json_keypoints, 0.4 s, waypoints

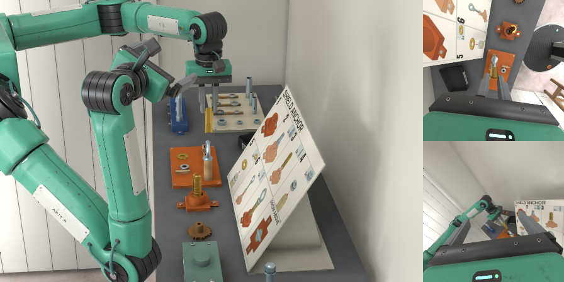R 415 -362 455, 75 65 -7, 57 -71 -42, 110. L 609 -102 215, 0 -1 -100, -96 27 0, 18. Camera -7 -1615 951, 34 82 -45, 92 -38 0
{"right": {"points": [324.5, -440.8, 463.1, 377.7, -316.5, 481.7, 452.2, -408.3, 427.5]}, "left": {"points": [609.2, -101.0, 335.0, 590.9, -96.9, 214.9, 627.7, -107.3, 215.1]}}

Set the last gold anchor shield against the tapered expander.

{"right": {"points": [324.5, -440.7, 463.1, 377.7, -316.4, 481.6, 452.2, -408.2, 427.6]}, "left": {"points": [592.7, -166.8, 289.3, 582.3, -153.3, 169.2, 600.1, -183.1, 169.4]}}
